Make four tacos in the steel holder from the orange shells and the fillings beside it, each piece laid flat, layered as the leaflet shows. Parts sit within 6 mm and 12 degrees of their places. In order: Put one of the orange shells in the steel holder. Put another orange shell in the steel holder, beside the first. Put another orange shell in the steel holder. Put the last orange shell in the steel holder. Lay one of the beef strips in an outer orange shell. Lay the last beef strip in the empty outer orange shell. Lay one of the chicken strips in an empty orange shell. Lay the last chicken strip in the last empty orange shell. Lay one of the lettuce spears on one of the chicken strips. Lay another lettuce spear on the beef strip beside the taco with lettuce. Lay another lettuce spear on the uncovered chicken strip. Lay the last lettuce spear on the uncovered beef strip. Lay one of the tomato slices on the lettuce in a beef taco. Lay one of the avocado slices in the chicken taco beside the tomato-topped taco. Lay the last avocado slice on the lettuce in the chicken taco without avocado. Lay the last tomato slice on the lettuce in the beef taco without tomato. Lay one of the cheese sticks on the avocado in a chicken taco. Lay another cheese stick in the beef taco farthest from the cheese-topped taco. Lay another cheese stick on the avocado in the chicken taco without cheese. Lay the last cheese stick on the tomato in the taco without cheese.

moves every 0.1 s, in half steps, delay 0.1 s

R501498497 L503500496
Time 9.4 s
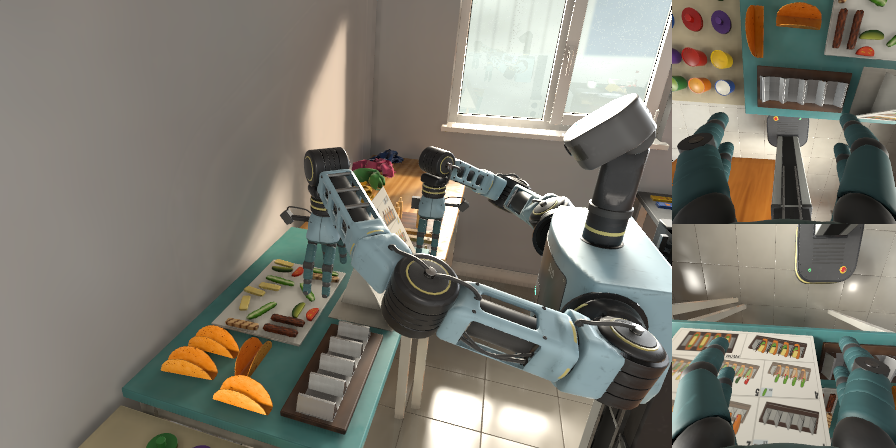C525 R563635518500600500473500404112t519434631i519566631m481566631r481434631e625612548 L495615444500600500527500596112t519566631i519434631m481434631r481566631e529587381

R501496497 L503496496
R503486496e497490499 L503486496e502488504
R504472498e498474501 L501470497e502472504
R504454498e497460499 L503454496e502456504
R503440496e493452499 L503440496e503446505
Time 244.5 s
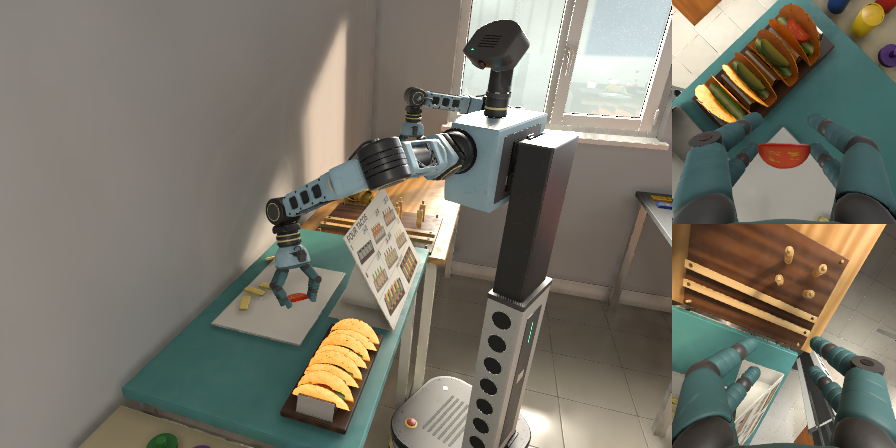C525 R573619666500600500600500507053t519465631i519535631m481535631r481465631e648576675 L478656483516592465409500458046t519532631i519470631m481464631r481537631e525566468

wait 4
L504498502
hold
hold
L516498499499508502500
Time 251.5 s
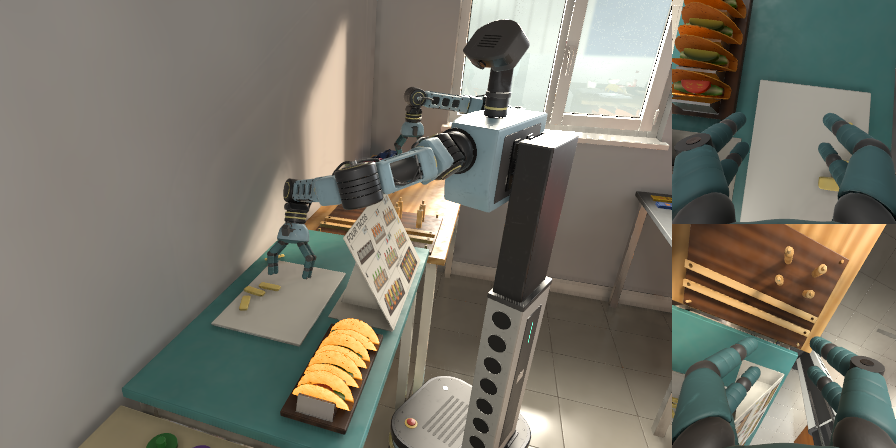C525 R573619666500600500600500507053t519465631i519535631m481535631r481465631e648576675 L472658522487590459405501532080t519548631i519452631m481452631r481548631e511585481

L551498668503574499500e463562578
L551498668503574499500
L551498668503574499500
L551498668503574499500
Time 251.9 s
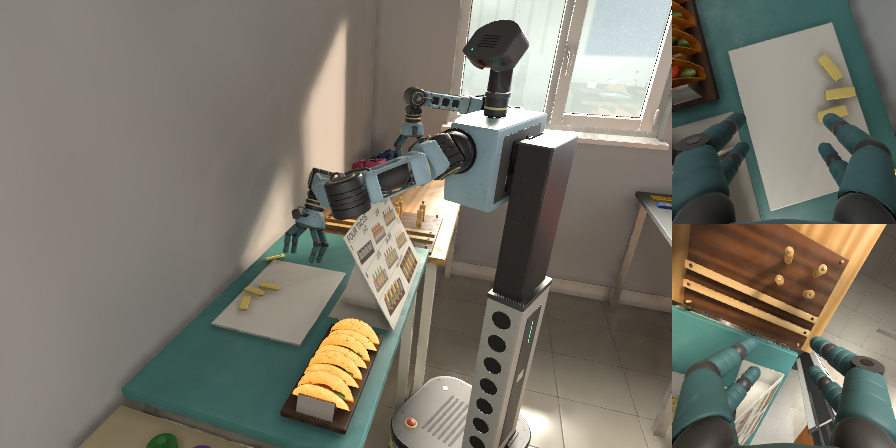C525 R573619667500600500600500507053t519465631i519535631m481535631r481465631e648576675 L479658549473591468426501567080t519548631i519452631m481452631r481548631e506595494

L552500666503574499500
L551498665503574499500
L540500660503576499500
L527504650503580499500
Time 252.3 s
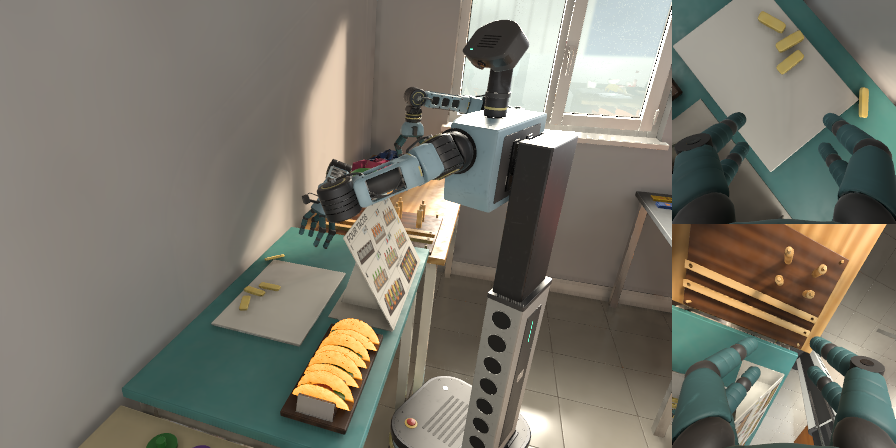C525 R573619667500600500600500507053t519465631i519535631m481535631r481465631e649576675 L486658575463591482458501591080t519548631i519452631m481452631r481548631e503602511

L502510629503584499500
L475514606503584499500
L446520576503586499500
L420522551503586499500
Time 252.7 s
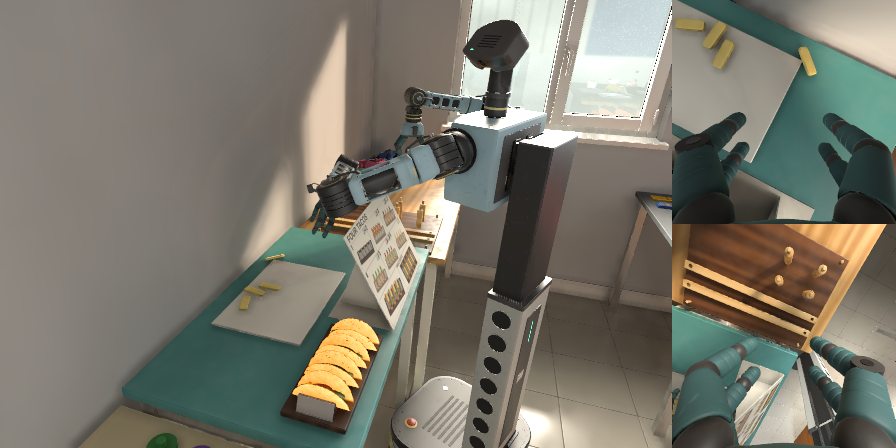C525 R573619667500600500600500507053t519465631i519535631m481535631r481465631e649576675 L486659596460592499500501600080t519548631i519452631m481452631r481548631e502603520

L400526532504586497500
L387528519504586497500
L380530511503584499500
L377530507503584499500
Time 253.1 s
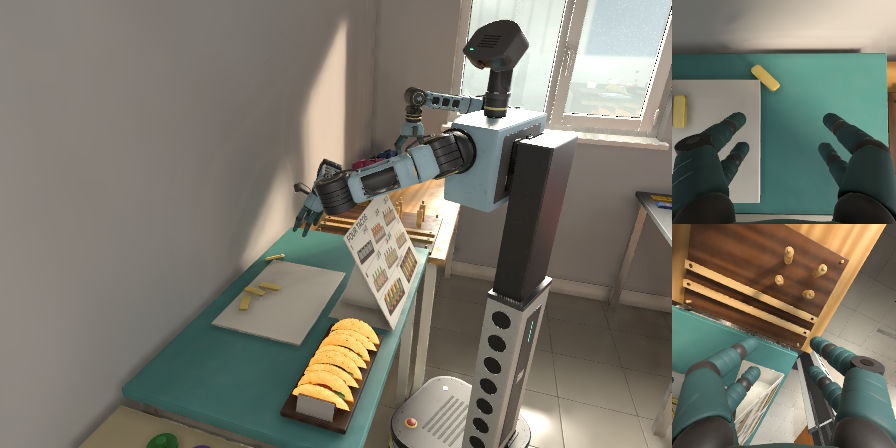C525 R573619667500600500600500507053t519465631i519535631m481535631r481465631e649576675 L472664603466593516545501589080t519548631i519452631m481452631r481548631e501601518

L381528504503582499500
L385526504503578499500
L402522502502566501500
L426516500502550501500
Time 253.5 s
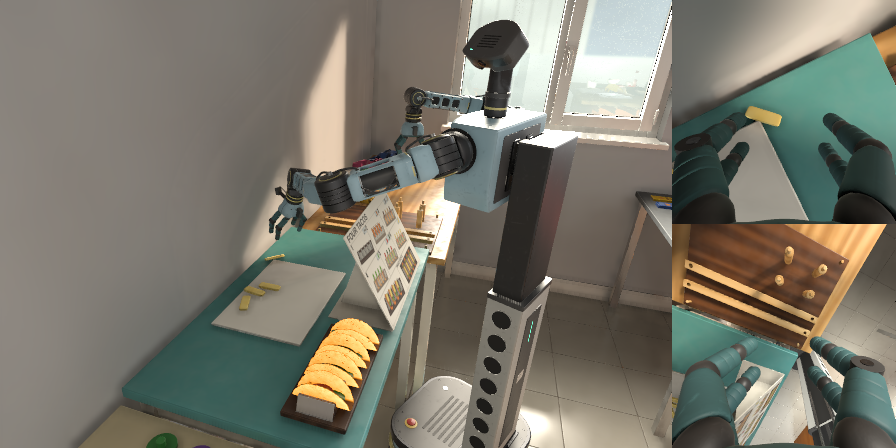C525 R573619667500600500600500507053t519465631i519535631m481535631r481465631e649576675 L454668605478593529579500561080t519548631i519452631m481452631r481548631e501601523

L453510496501532503500
hold
L489500495
L497498496502502501500
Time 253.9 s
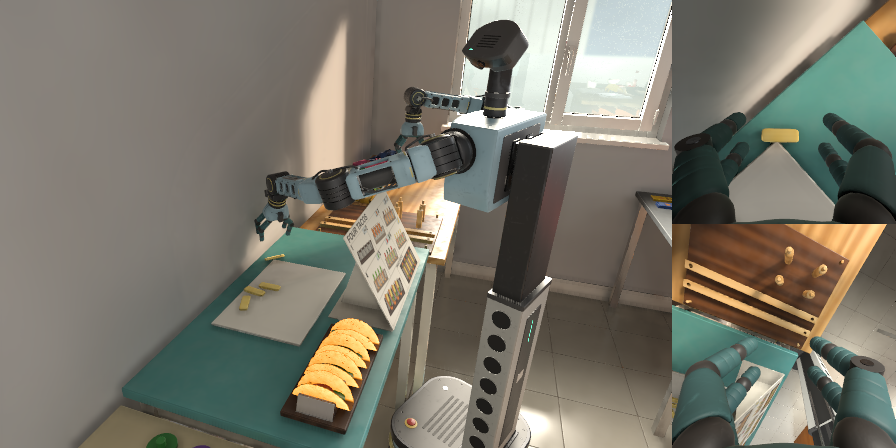C525 R573619667500600500600500507053t519465631i519535631m481535631r481465631e649576675 L447670605483593533589500546080t519548631i519452631m481452631r481548631e502601528

hold
hold
hold
hold
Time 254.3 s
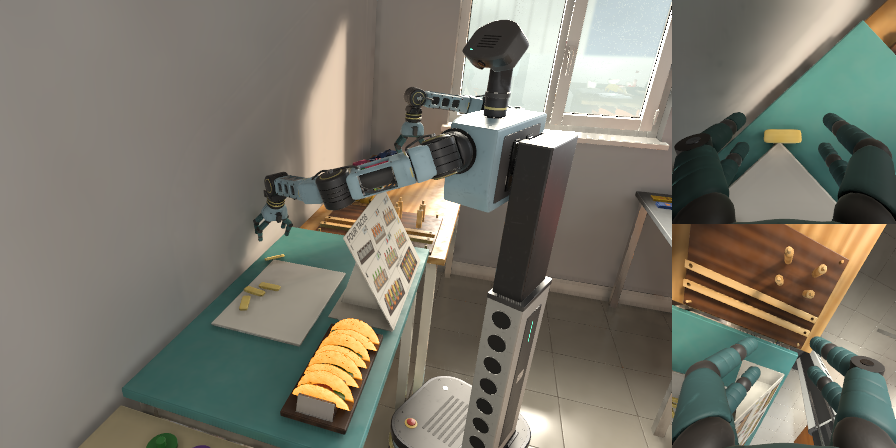C525 R573619667500600500600500507053t519465631i519535631m481535631r481465631e649576675 L446670605483593533589500545080t519548631i519452631m481452631r481548631e502602528

hold
hold
L502498496
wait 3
L502512496
L502528496
L502556496
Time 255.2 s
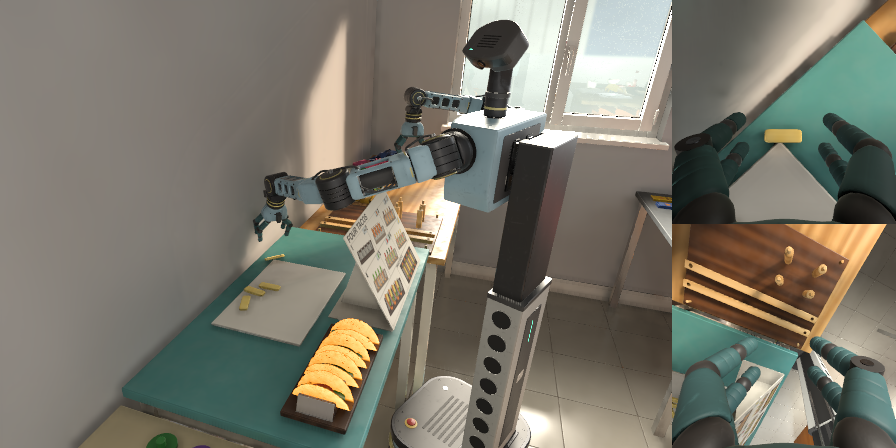C525 R573619667500600500600500507053t519465631i519535631m481535631r481465631e649576675 L446671604483593533589500545080t519548631i519452631m481452631r481548631e502602528

L501576498
L501584498
L503580499
L504566497
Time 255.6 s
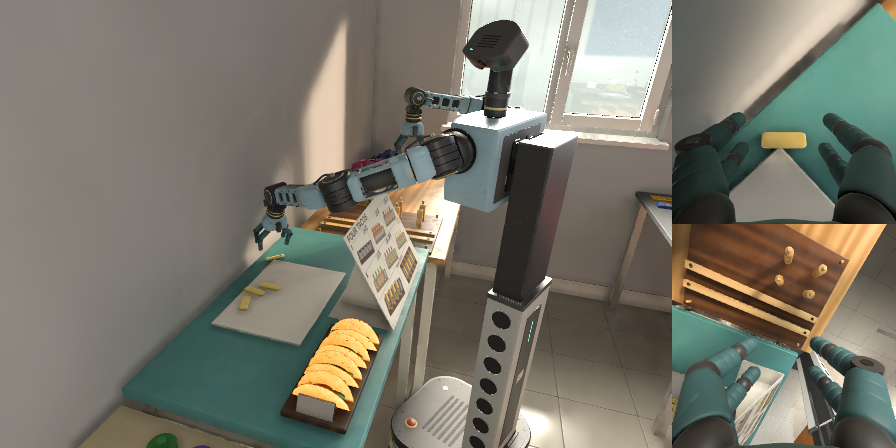C525 R573619667500600500600500507053t519465631i519535631m481535631r481465631e649576675 L446682605484593533589500545080t519548631i519452631m481452631r481548631e505607534

L504548497
L504528497
hold
L504504497
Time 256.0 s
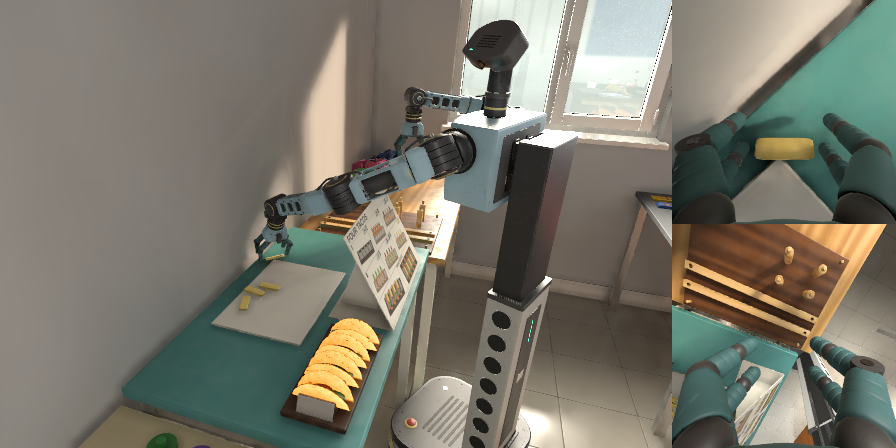C525 R573619667500600500600500507053t519465631i519535631m481535631r481465631e649576675 L446690604483593533589500545080t519548631i519452631m481452631r481548631e507609538

hold
hold
Lt500495500i500505500m500505500r500495500
Lt500489500i500511500m500512500r500488500
Lt500489500i500511500
